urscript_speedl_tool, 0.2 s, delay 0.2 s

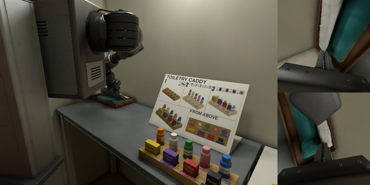R -154 328 1182, 23 70 67, 52 -67 52, 4. L -283 327 1302, 23 70 67, -52 68 -52, 4. Camera 1219, 0 27 96, 100 1 0

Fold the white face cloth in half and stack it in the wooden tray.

speedl(in_tool([0.004, -0.067, -0.008, 0.11, 0.00, 0.04]), a=5) # right
rq_move(245) # right
speedl(in_tool([-0.002, 0.063, -0.008, -0.11, 0.01, 0.03]), a=5) # left
rq_move(243) # left
